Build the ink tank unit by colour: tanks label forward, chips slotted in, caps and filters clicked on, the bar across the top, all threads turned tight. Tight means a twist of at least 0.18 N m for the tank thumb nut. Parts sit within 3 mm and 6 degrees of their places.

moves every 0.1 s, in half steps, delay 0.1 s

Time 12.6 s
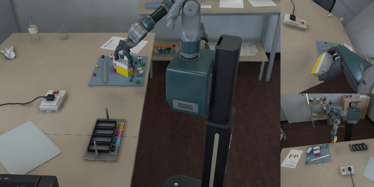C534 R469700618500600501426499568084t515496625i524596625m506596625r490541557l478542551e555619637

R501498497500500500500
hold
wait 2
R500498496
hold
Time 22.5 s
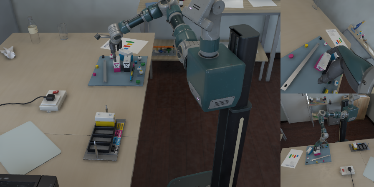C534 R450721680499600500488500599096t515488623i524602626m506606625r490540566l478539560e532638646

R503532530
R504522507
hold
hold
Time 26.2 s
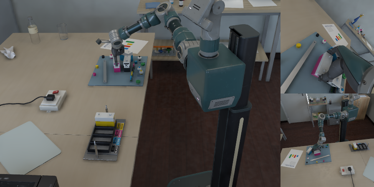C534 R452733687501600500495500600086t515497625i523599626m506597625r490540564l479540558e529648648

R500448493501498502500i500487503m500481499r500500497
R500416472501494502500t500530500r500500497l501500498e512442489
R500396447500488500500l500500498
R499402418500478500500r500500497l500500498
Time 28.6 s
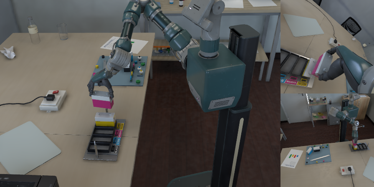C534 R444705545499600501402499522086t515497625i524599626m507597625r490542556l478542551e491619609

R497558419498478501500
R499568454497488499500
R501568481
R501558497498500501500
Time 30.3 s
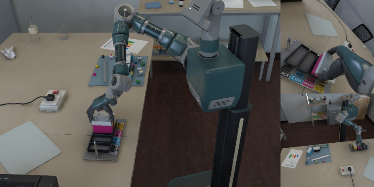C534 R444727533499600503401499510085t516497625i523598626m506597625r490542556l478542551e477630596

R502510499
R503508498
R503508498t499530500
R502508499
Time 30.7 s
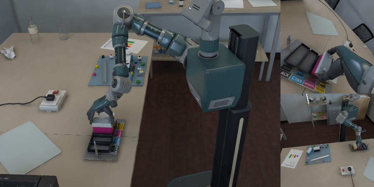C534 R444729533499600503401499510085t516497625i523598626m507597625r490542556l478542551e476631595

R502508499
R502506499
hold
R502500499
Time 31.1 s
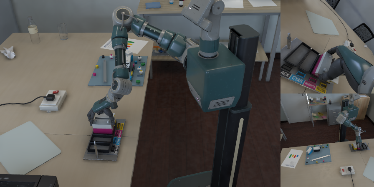C534 R444731533499600503401499510085t515497625i523598626m507597625r490542556l478542551e475633595

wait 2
R503502498t500515501i500494501m500491500
Rt500499500i500499500m500499500
Ri500501500m500501500
Rt500499500i500502500m500502500
R502500499t500499500i500502499m500502500
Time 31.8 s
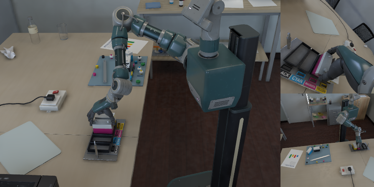C534 R444732533499600502401499510090t515494624i523601626m507599625r490542556l478542551e475633594

Rt500499500m500503500
Rt500498500i500501500m500503500
Rt500498500
hold
Rt501500500
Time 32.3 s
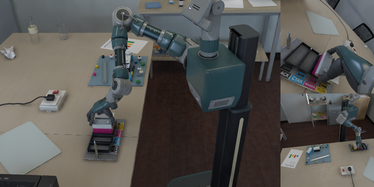C534 R444732533499600503401498510095t515491624i523602626m507602625r490542556l478542551e475633594

Rt500501500
hold
R503486501t500497499i500502499m500504500r500499502l500499502
R501464502t500496499i500504499r500499504l501498503
R499446523498502501500i500505498r500497505l501498506
R497444564498506501500i500505499r500499506
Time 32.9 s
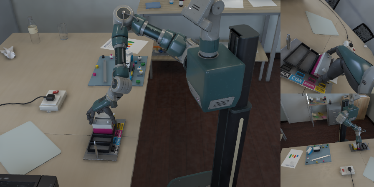C534 R444729533499600502401499510096t515490623i523601626m507605625r490541558l478541553e477631596

R495456600500510500500
R493476617500510500500r500501503l500500502
R492492622500512500500r500500502l500500502
R492500624500512500500r500500502e580544608
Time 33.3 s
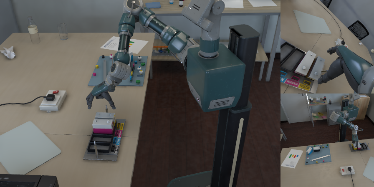C534 R442720552499600502401498516096t515488623i523606624m507606625r490540564l479539558e489628615

R491498625500512500500e589554603
R491498625500512500500e592568593
R492496622501512502500e596582583
R491498621503512501500e594610573
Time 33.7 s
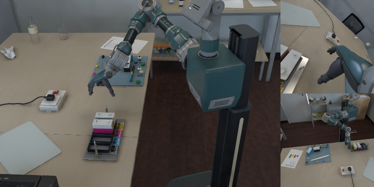C534 R440720579500600501403499525096t515488623i523606624m507606625r490540565l478539559e508639637

R490498616503510501500
R491498609501510502500e583678533
R492498603501510502500e568660510
R493498612503512501500e555618496
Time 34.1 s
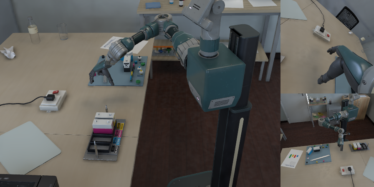C534 R439720607499600500406499533096t515488623i523606624m507606625r490540566l478539559e530676649

R492498622502512499500e547578494
R491498629500512500500e535550494
R492498627501512502500
R493498617503512501500
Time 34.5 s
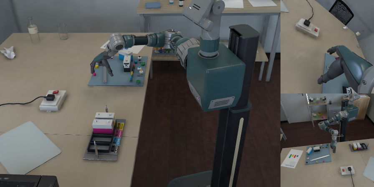C534 R437720629501600500408500540096t515488623i523606624m507606625r490540566l478539559e537687648

R494496602503510501500
R494496577501508502500
R497498550
R499496523
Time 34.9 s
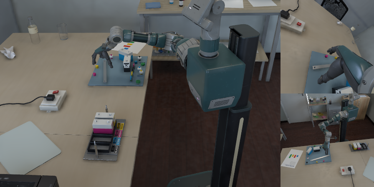C534 R436720651500600500411500546096t515488623i523606624m507606625r490540566l478539559e539690647

R501496506
hold
hold
B500498496
B500490485
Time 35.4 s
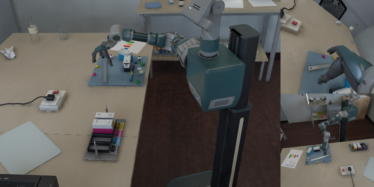C534 R436720654500600500412500547096t515488623i523606624m507606625r490540566l478539559e539690647

B499479468
B497468454
B496463446
B496463446
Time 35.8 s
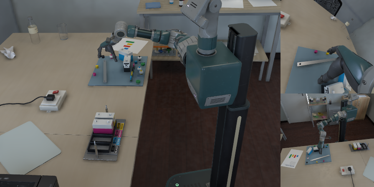C534 R447720677500600501417500555096t515488623i523606624m507606625r490540566l478539559e551690662

B497469454
B498478468
B500491486
hold
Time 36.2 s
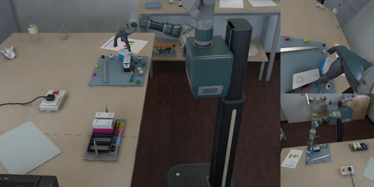C534 R464720703500600500424500565096t515488623i523606624m507606625r490540566l478539559e563690673

hold
hold
hold
hold
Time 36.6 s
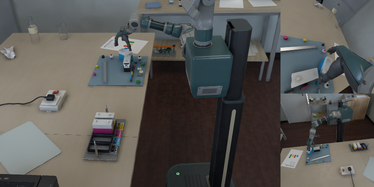C534 R464720702500600501424500565096t515488623i523606624m507606625r490540566l478539559e563690673

hold
hold
hold
hold
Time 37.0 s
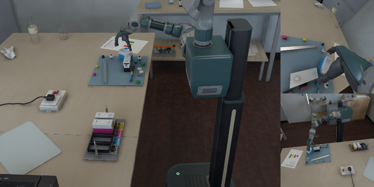C534 R464720702500600500424500565096t515488623i523606624m507606625r490540566l478539559e563690673

hold
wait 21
R504498516
R506500535
R509512548499502498500
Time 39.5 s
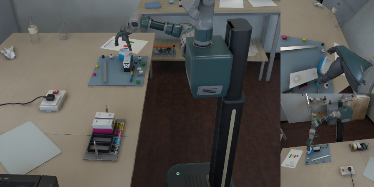C534 R464720705500600500424500565096t515488623i523606624m507606625r490540566l478539559e563690673

R509526548
R506532531502502499500
R504528511
R503516501
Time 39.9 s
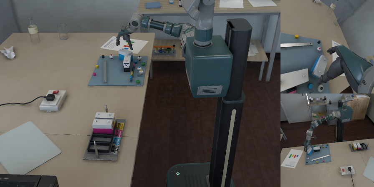C534 R466725713501600500425501566096t515488623i523606624m507606625r490540566l478539559e562690673

hold
hold
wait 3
R501498495
hold
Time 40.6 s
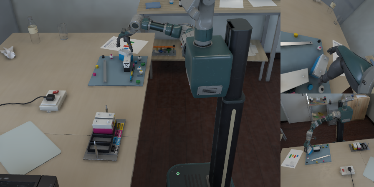C534 R466727713501600500425501566096t515488623i523606624m507606625r490540566l478539559e563691673

R502498496
hold
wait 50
R503508498
R503518498498498501500
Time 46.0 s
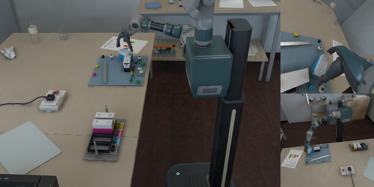C534 R466727713501600500425501566096t515488623i523606624m507606625r490540566l478539559e563691673

R503526498
R502526499500500500500t500507501i500493501m500497500
R502520499t500510501i500491501m500495500
R501510497i501492501m500495500
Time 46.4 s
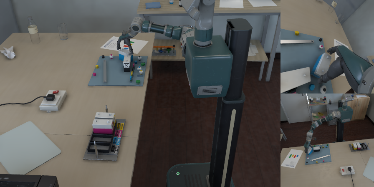C534 R466732713501600500424501565096t515490623i523604624m507605625r490540566l478539559e563692672

Rt500502500i501494500m500495500
Ri500499500m500495500
Rm500495500
Rm500499500
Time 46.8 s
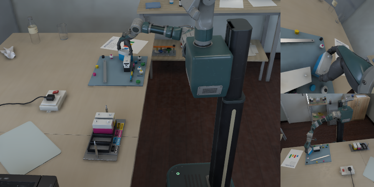C534 R466734713501600500424501566088t515494624i524598625m507598625r490540566l478539559e563693672

Rt501515502i500491501m500496500r500500499
Rt501527501i500486501m500490500r500500497l501500498
Rt501535500i499482502m499485500
R502494499i499482501r500500497l501500497
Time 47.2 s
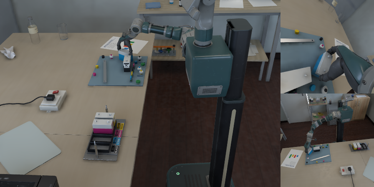C534 R466734713501600500424501566085t514497624i524597625m507597625r490540564l479539558e563693672

R502474496500498500500t502533499i499481501m499484499r500500497e500486504
R501446495500494500500l500500498
R501410481501480502500r500500497l500500498
R503392466500464500500
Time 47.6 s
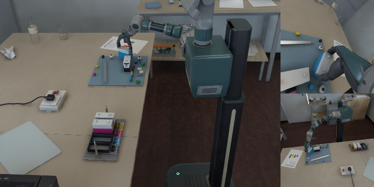C534 R466727712501600500422501563084t514498624i524596625m506597625r490540561l479540555e563691673

R503400448500444500500r500501497l500501498
R501422437500430500500
R503444432500424500500l500501498
R503458432500422500500r499501498l500501498
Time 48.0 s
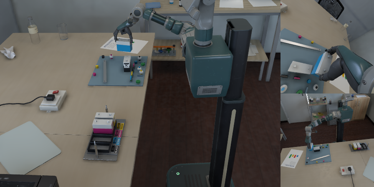C534 R466708702501600500403501525084t514498624i524596625m506597625r491541558l479541553e562688674

R503472432500420500500
R502478430500420500500
R502484430499420498500e483462510
R503490429499422498500e479452512
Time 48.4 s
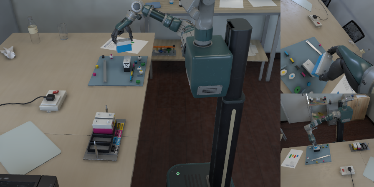C534 R465702687500600501405501468084t514498624i524596625m506597625r490542556l478541551e559686674

R503494429497422499500
R504496431497422499500
R503496432499420498500
R503498432499420498500
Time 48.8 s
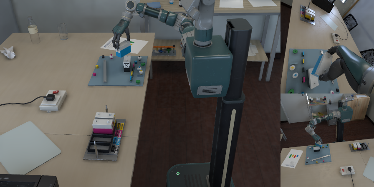C534 R465701673500600501438501421084t514498624i524596625m506597625r490542556l478541551e555675677

R504498431499422498500
R504500431499424498500e444396486
R504500431499422498500
R502500430497420499500
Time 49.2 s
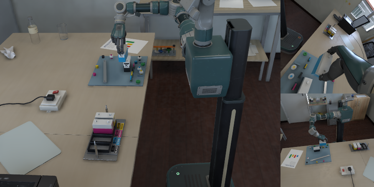C534 R465701659501600501491501400084t514498624i524596625m506597625r490542556l478541551e546653676

R502498430498420501500
R503498432500422500500
R505498437500428500500
R504498442500436500500
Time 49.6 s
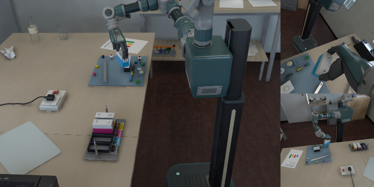C534 R465701643500600501553501415084t514498624i524596625m506597625r490542556l478541551e527638668

R503498457500452500500
R502496471500468500500
R504496486499484498500
hold
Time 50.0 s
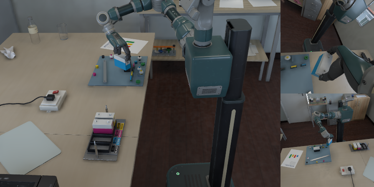C534 R465701636500600501573500432084t514498624i524596625m506597625r490542556l478541551e521635664

R502498499500500500500
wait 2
R502498496
B500501503
B500504512
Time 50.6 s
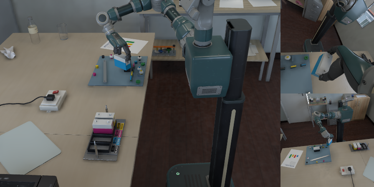C534 R465701636501600501573500432084t514498624i524596625m506597625r490542556l478541551e521635664

B500508526
B499511540
B499514552
B498517561
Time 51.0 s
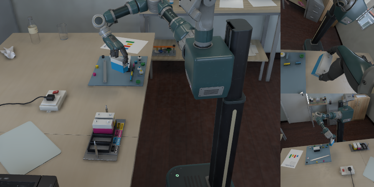C534 R458701624500600501579500438084t514498624i524596625m506597625r490542556l478541551e509635654

B498520569
B498521574
B498522577
B497522578
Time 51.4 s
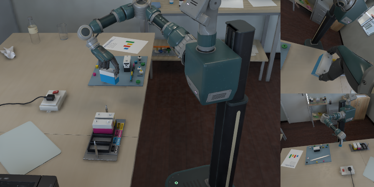C534 R448701595500600501588500453084t514498624i524596625m506597625r490542556l478541551e495635637

B497521576
B497520571
B498518564
B499515555
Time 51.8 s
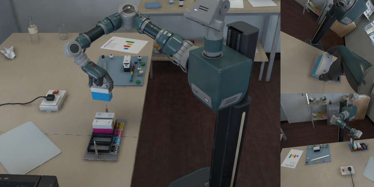C534 R443701554500600501597500476084t514498624i524596625m506597625r490542556l478541551e477635603

B499512544
B499509532
B500505519
hold
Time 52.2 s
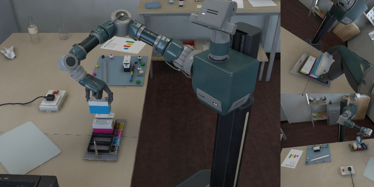C534 R444701534500600501599500488084t514498624i524596625m506597625r490542556l478541551e473635588

hold
hold
hold
hold
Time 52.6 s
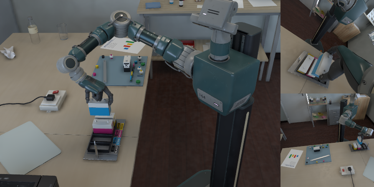C534 R444701533500600501599500488084t514498624i524596625m506597625r490542556l478541551e473635589

hold
Rt501532499m501484500r500502500
hold
hold
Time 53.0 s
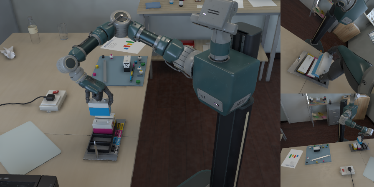C534 R444701533500600501599500488084t514498624i524596625m507597625r490543556l478541551e473635588

R502498476
R502504451498500501500
R500536440
R500574447
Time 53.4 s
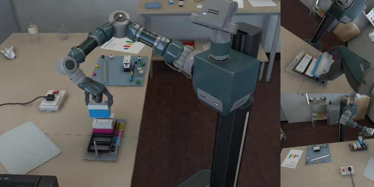C534 R444702526500600500599500488084t514497624i525596625m508597626r490543556l478541551e470634582

R500592468497500499500
R503590485
R502570496
R503546498
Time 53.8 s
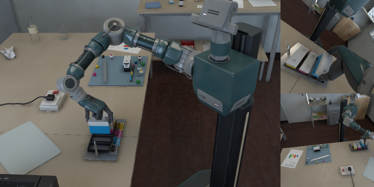C534 R444721520501600500599499488084t514497624i525596625m508597626r490543556l478541551e465641575

R504520500t503533499i498482501m499484499
hold
hold
hold
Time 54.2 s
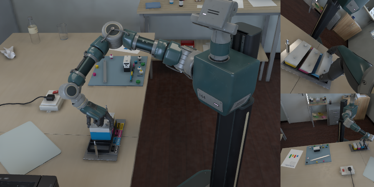C534 R444726520500600499599500489084t514498624i524596625m507597626r490543556l478541551e465642575

hold
R502498499
hold
R499500498
R497502499
R500504500500502500500
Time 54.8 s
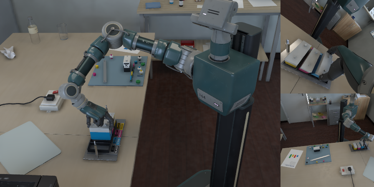C534 R443726520500600499599500488084t515498624i524596625m507597626r490543556l478541551e465643574

R502506499
R504508500
R504510500
R503510501
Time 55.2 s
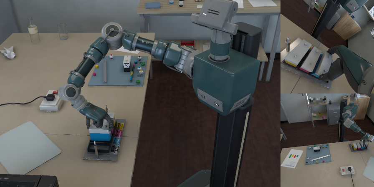C534 R443727520500600499599500488084t515498624i524596625m507597626r490543556l478541551e464643574

R502510499
R502508499
R502508499
R503508501
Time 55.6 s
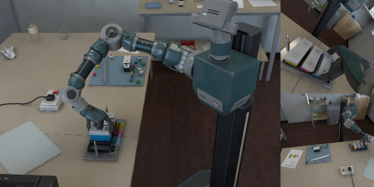C534 R443730520500600499599500488084t515497624i524596625m507597626r490543556l478541551e464645573

R504506500
R504504500
hold
hold
